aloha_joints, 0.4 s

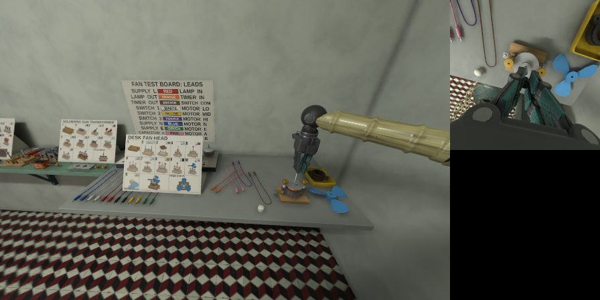R joints 121 57 70 103 108 93 47, 713 -332 181, 0 0 -100, -5 -100 0, 11. Torso joints 482. Base. Camera 142 1 560, 89 1 -46, 1 -100 0
[2.112, 0.997, 1.225, 1.805, 1.878, 1.619, 0.819, 0.10, 0.482, 0.000, 0.000, 0.000]

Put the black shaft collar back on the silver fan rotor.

[2.086, 0.994, 1.235, 1.800, 1.860, 1.608, 0.811, 0.08, 0.482, 0.000, 0.000, 0.000]
